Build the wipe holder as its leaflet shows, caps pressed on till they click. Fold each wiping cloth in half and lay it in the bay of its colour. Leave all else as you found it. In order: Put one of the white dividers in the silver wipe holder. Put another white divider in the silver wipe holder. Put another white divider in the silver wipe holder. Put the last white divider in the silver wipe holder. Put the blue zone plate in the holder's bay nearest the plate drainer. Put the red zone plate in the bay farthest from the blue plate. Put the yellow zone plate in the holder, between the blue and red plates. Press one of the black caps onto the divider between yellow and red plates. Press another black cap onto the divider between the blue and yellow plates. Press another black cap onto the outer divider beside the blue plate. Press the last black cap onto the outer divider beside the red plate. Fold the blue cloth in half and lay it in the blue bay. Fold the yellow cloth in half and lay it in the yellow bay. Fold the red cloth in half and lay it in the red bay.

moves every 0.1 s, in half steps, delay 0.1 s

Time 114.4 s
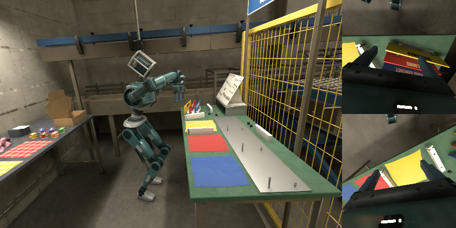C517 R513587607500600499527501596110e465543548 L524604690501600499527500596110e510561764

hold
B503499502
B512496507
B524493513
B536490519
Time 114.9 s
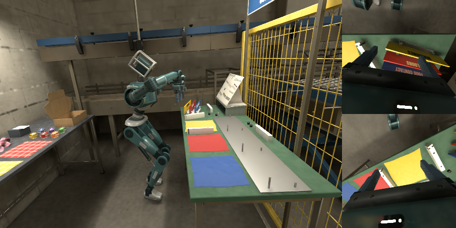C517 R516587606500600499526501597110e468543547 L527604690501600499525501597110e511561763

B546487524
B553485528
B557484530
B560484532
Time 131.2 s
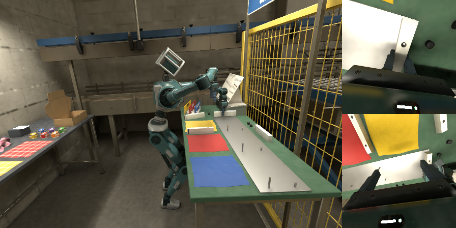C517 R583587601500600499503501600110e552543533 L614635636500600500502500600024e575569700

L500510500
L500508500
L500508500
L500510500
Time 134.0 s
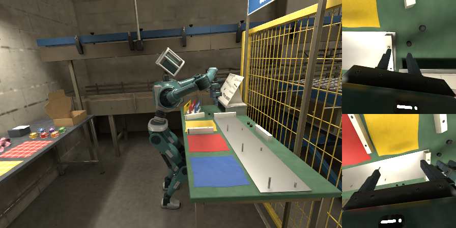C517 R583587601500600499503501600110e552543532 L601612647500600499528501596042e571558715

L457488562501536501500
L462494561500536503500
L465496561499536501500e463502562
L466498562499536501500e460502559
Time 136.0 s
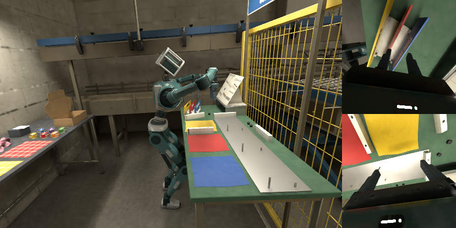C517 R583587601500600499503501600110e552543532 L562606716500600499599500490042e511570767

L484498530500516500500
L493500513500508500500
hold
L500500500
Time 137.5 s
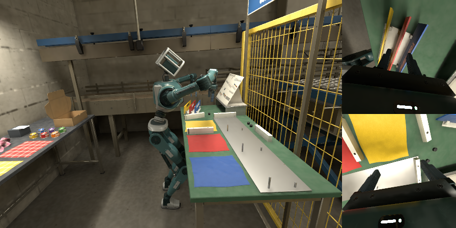C517 R580590612493599514503486599110e553544535 L559606722500600499598500479042e503572768

R473504581534504520500e514512514
R472500588537508523500e514512514
R470494592538510524500e516514516
R472486596541514527500e517518517
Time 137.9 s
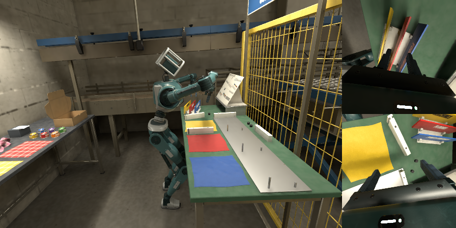C517 R574591630480590538510463592110e557546538 L559606722500600499598500479042e503572768

R474478599542518531500e518518518
R480472599542522534500e520520523
R490468598542528537500e518522521
R500464593540532540500e518526521
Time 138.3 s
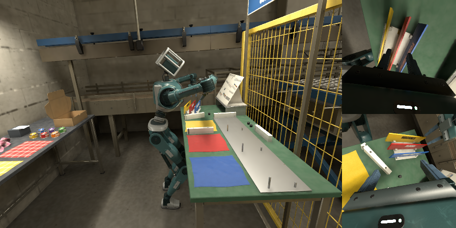C517 R568587651469568567532442575110e561549543 L559606722500600499598500479042e503572768

R513462589538536541500e518524524
R527466583535542544500e518526527
R542476574531546548500e517528525
R554488562527550550500e517532528
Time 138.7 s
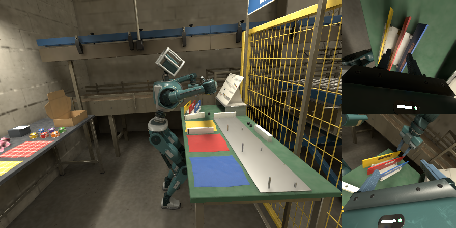C517 R571579672474536590568440543110e565555549 L559606722500600499598500479042e503572768

R565502554521554550500e516532527
R571520543515556550500
R573538531508558551500
R566544518503558554500e511522531
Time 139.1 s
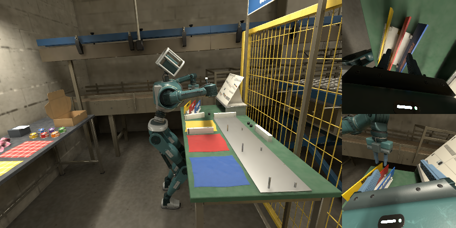C517 R584579684503515599595468502110e569561555 L559606722500600499598500479042e503572768

R547542510497554554500e508514528
R524542501493546552500e506504525
R504546496486540551500e504496524
R492552489480536548500e504496527
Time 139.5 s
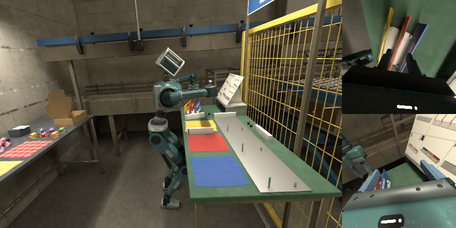C517 R594588687534524591593507463110e571564561 L559606722500600499598500479042e503572768

R476562482474530548500e503494525
R462568476470526547500e501490524
R451568470467524544500e501490524
R442564462463520542500e501492524
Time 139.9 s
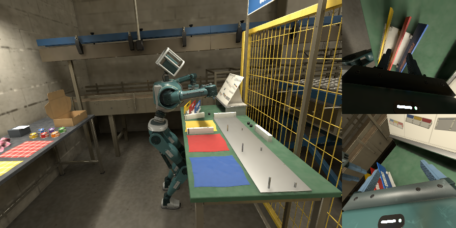C517 R590602683541554574573529439110e571563567 L559606722500600499598500479042e503572768

R438556455460518540500e501490521
R442542450463518537500
R451526450466518534500
R456514450467520530500
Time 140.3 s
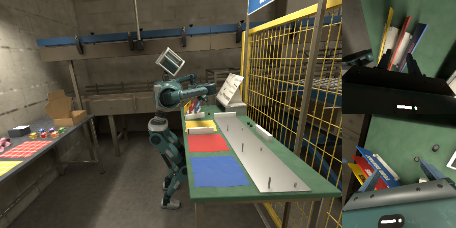C517 R577614673529582549553529420110e571561571 L559606722500600499598500479042e503572768

R459506450470520527500e494472514
R459500453470518524500e494472511
R460496458473516521500e494476511
R465494462476512518500e496480507
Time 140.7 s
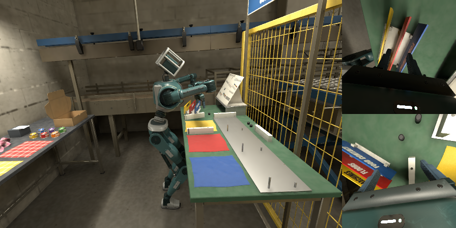C517 R567616662516596525535518408110e570555574 L559606722500600499598500479042e503572768

R469492466479510516500e496482507
R472492472482508513500e496484507
R476492476486506511500
R480494480487506510500
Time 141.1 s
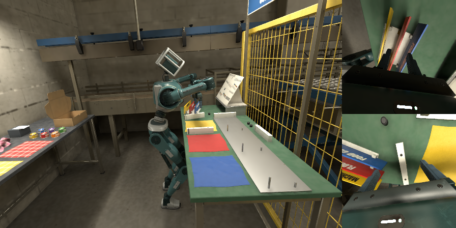C517 R560614655505600508526506404110e569551576 L559606722500600499598500479042e503572768

R487496484490504507500
R492496492494502503500
hold
hold
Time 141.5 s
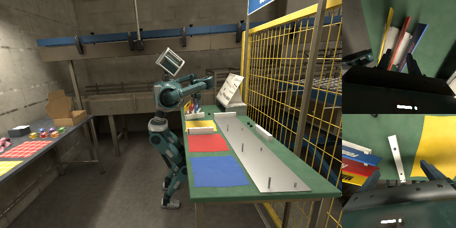C517 R556613651500600500523500403110e569550576 L559606722500600499598500479042e503572768

hold
R496508501499500501460
R493514501499500501460
R493516501500500500460
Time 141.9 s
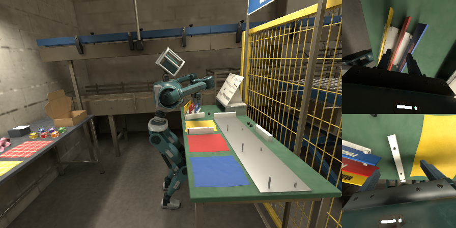C517 R556614651500600500523500403108e569551577 L559606722500600499598500479042e503572768

R492516503500500500460
R490516501500500500460
R492516500500500500461
R496522501
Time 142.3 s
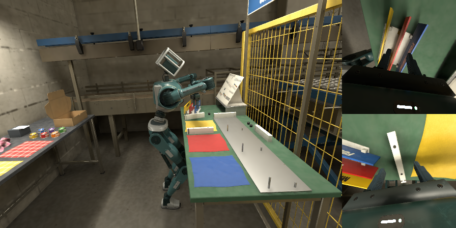C517 R554617652500600500523500403072e570552578 L559606722500600499598500479042e503572768

R499532501e503510506
R500548503e504518507
R500562503e507528507
R500566500e507534507
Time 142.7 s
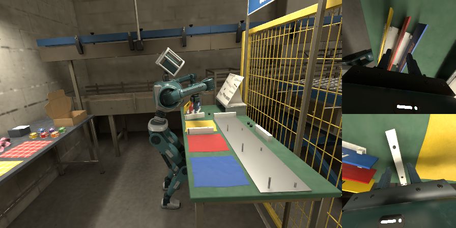C517 R553625652500600500523500403042e570555579 L559606722500600499598500479042e503572768

R500564500e506532508
R500552500e504528507
R500536500e503518503
R500518500
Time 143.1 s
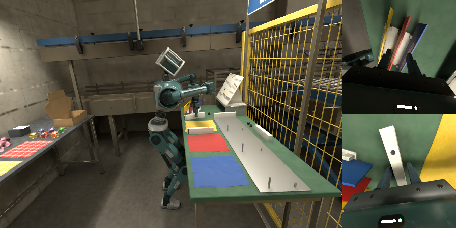C517 R553639652500600499523499403042e572562581 L559606722500600499598500479042e503572768

R500506500
hold
hold
R500498500500500500460
R500498500500500500460
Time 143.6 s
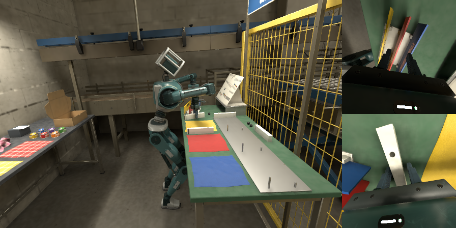C517 R553641652500600500523500403042e572564582 L559606722500600499598500479042e503572768

R500500500500500500460
R500500500500500500466
hold
hold
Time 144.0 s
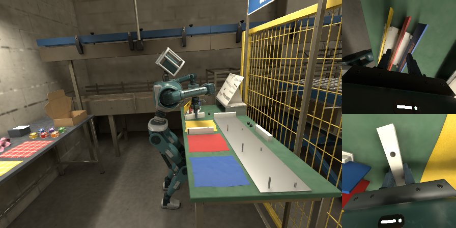C517 R553641652500600500523500403024e572564582 L559606722500600499598500479042e503572768

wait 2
R503480497
R507456496500502500500
R514432489500508500500
R517424480500514500500
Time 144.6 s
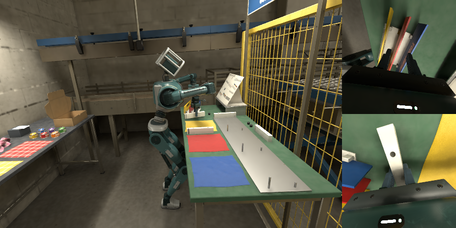C517 R554636652500600500522500402024e572561580 L559606722500600499598500479042e503572768

R520444472500524500500
R523472466499534501500e494478460
R524488465499536501500e494484460
R523490463500536500500e493488459
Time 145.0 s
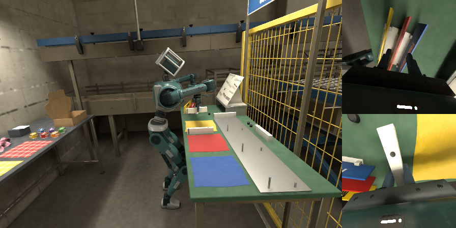C517 R558624646500600500504500400024e570555572 L559606722500600499598500479042e503572768

R521490465500536500500e493492459 L500500500
R521490465500536500500e492492463
R523490463500536500500e490490462
R523490463500536500500
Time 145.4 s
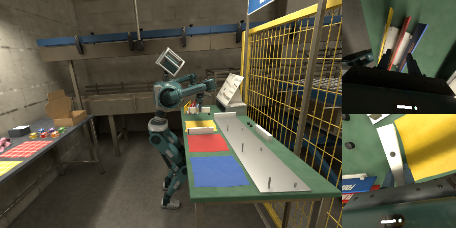C517 R564622638500600500476500403024e569553563 L559606722500600499598500479042e503572768

R521490465499536501500
R521490465497536500500
R521492465499536499500
R518494465500536500500
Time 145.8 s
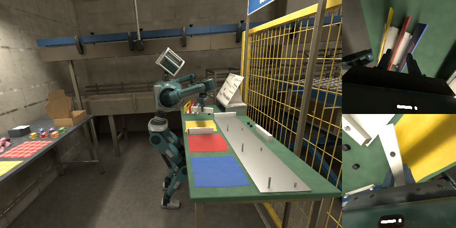C517 R569620629499600500450499413024e566551555 L559606722500600499598500479042e503572768

R517496463500536500500
R517496463500536500500
R516498465500536500500e484492470
R514500463499536501500
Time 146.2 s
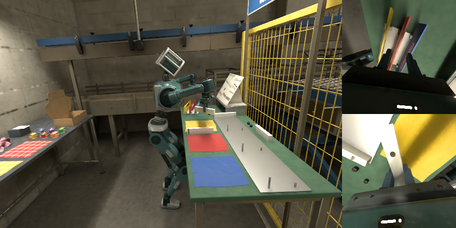C517 R573620621500600500428500431024e563551546 L559606722500600499598500479042e503572768

R514498463499536501500
R516498465500536500500
R516500465499536499500
R516500465499536499500
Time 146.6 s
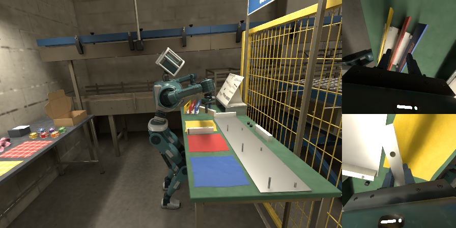C517 R576619613499600500411499454024e560550540 L559606722500600499598500479042e503572768

R516498465500536500500
R514498463500536500500e482496476
R514500463500536500500e482494479
R516498465500536500500
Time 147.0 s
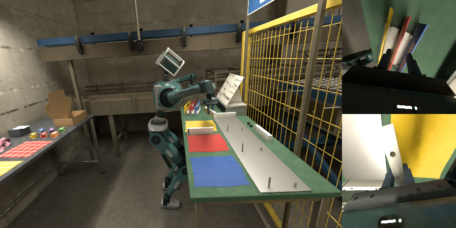C517 R580620605500600500402500481024e556550534 L559606722500600499598500479042e503572768

R516498465500536500500
R514500463500536500500
R514500463499536501500
R517498463499536501500
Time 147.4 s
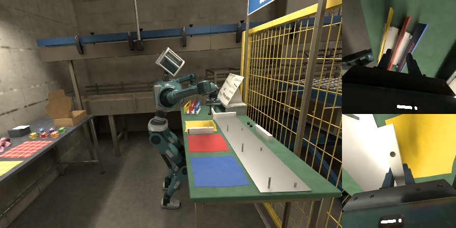C517 R583620596500600500400500509024e552551528 L559606722500600499598500479042e503572768

R517498463500536500500
R516500465499536499500e483498483
R517498466499536499500e486494489
R518498467500536500500
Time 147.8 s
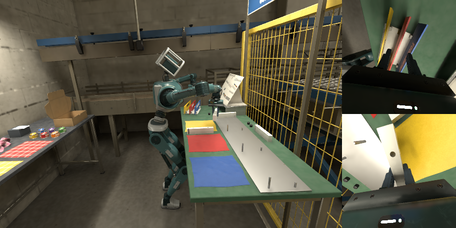C517 R587620588499600500407500537024e548551524 L559606722500600499598500479042e503572768

R518500467500536500500
R517500466500536500500
R517498466500536500500
R518498467500536500500
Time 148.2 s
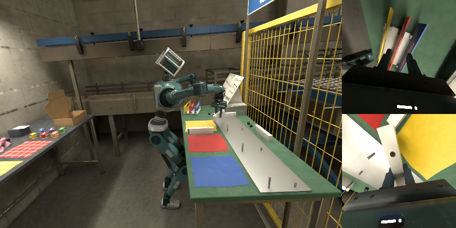C517 R591620580500600500421500561024e545552521 L559606722500600499598500479042e503572768

R518500467500536500500
R518500467500536500500
R518498467500536500500e492496494
R517498466499536501500
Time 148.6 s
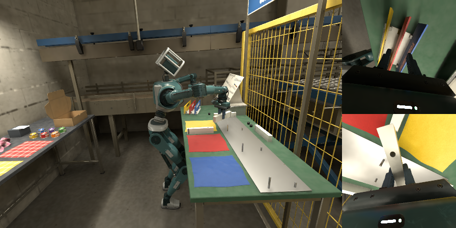C517 R595620573500600500441499581024e543553519 L559606722500600499598500479042e503572768

R517498466497536500500
R518500467499536499500
R518500467500536500500
R517500466500536500500
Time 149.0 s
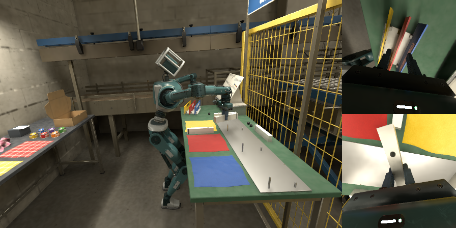C517 R599620565500600500466500594024e541553517 L559606722500600499598500479042e503572768

R517500466500536500500
R518498467500536500500e497494500
R516498476499528499500e499494501
R511498483499520499500
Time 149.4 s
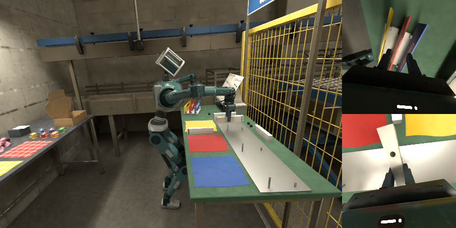C517 R603620558499600500494500600024e540553516 L559606722500600499598500479042e503572768

R504498490
R500498497500502500500
hold
hold
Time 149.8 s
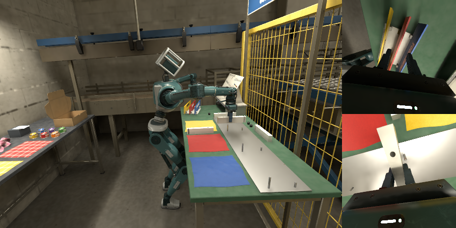C517 R604620555500600500503500600024e540553516 L559606722500600499598500479042e503572768

hold
R517502509
R531504517
R534506520500498500500
R533506518
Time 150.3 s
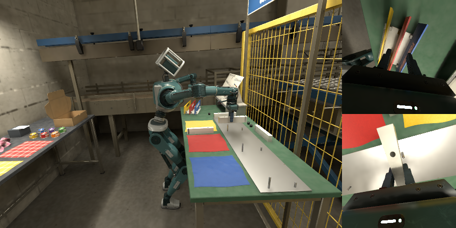C517 R608620557499600500503500600024e543554519 L559606722500600499598500479042e503572768

R533512513
R530518510
R517512506
hold
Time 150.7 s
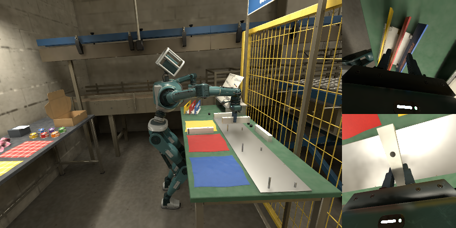C517 R615623560499600500502500600024e549555524 L559606722500600499598500479042e503572768

hold
hold
R500500500
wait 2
R500500500
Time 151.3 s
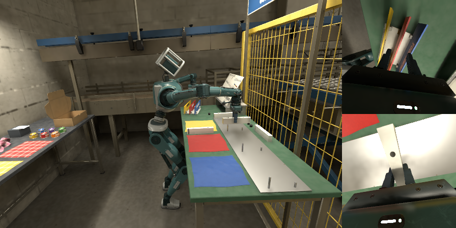C517 R615624561500600500502500600024e550555524 L559606722500600499598500479042e503572768

R499504499
R499506499
R499508499
R500510500
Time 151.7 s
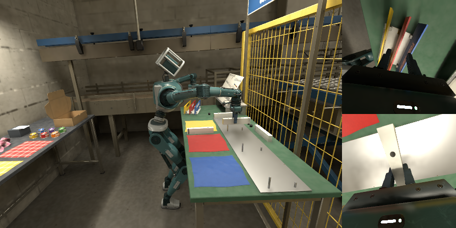C517 R615625560500600500502500600024e550556524 L559606722500600499598500479042e503572768

R500510500
R501512499
R500510500
R500510500e500500500
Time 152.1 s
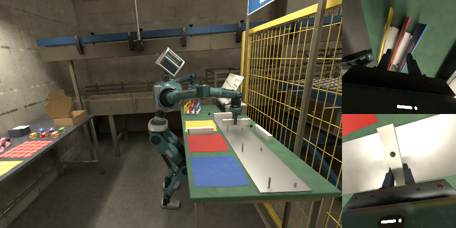C517 R615628561499600500503500600024e550557524 L559606722500600499598500479042e503572768

R501510499e500500500
R501510499
R501510499
R501510499
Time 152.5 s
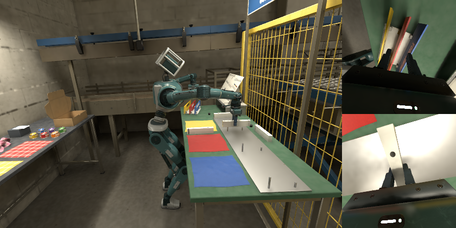C517 R615630561499600500503500600024e551558524 L559606722500600499598500479042e503572768

R501510499
R501510499
R501510499
R501510499
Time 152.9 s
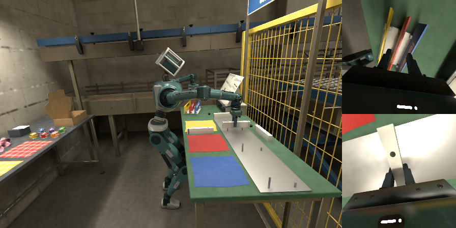C517 R615632561499600500503500600024e551559524 L559606722500600499598500479042e503572768

R501512499
R501512499
R501510499
R501510499
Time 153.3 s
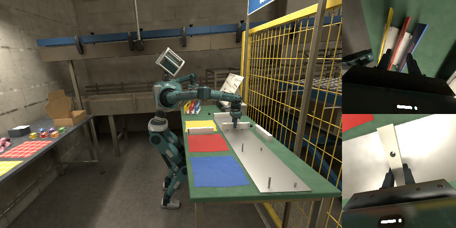C517 R615635561499600500503500600024e551560524 L559606722500600499598500479042e503572768

R501510499
R501510499
R501510499e503500503
R501510499e503500503
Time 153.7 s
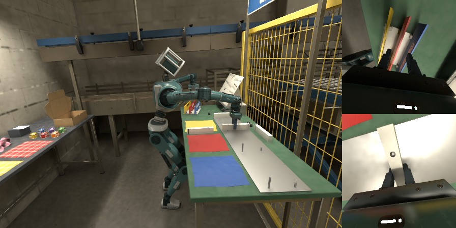C517 R615637561500600500503500600024e552561524 L559606722500600499598500479042e503572768

R501510499e501502501
R501510499e500502500
R500498500
hold
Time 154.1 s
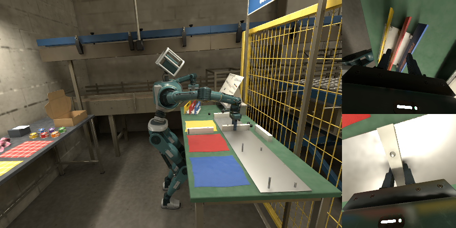C517 R615639561501600500502500600024e552561525 L559606722500600499598500479042e503572768

R501498499
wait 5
R501500499
R501502499
hold
R501504499
R501506499
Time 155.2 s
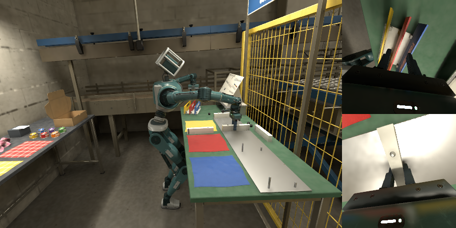C517 R615639561500600500502500600024e552561525 L559606722500600499598500479042e503572768

R501508499
hold
R500508500
R500510500
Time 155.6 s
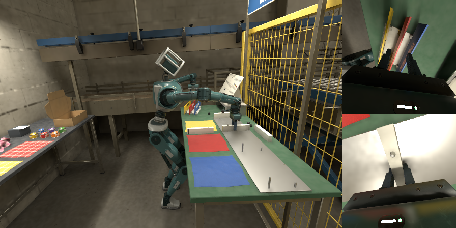C517 R615639561501600500502500600024e552561525 L559606722500600499598500479042e503572768

hold
hold
R500510500
hold
hold
R501500499500500500500
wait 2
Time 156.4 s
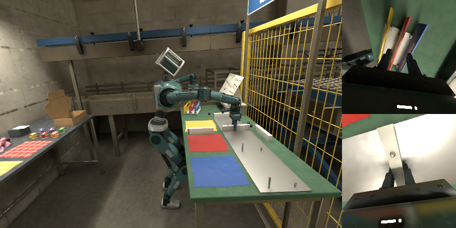C517 R615639561502600500502500600024e552561524 L559606722500600499598500479042e503572768

hold
R500500500
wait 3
R500500500500500500520
hold
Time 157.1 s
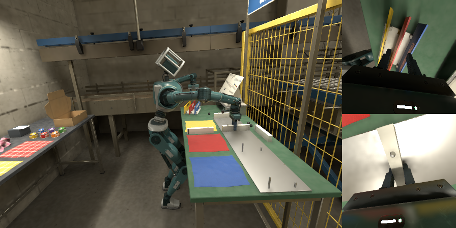C517 R615639561502600500502500600024e552561524 L559606722500600499598500479042e503572768

hold
hold
hold
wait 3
R500484500501498501500
